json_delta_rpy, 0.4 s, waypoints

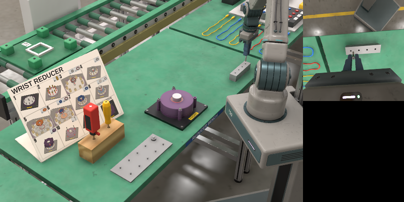R -79 -471 105, 0 1 -100, 78 63 1, 10. Base. Camera 810 1182 1152, -20 -78 -59, -97 25 0

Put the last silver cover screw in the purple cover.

{"arm": {"position": {"x": 112.5, "y": 109.2, "z": 21.9}, "grip": 0.00}}
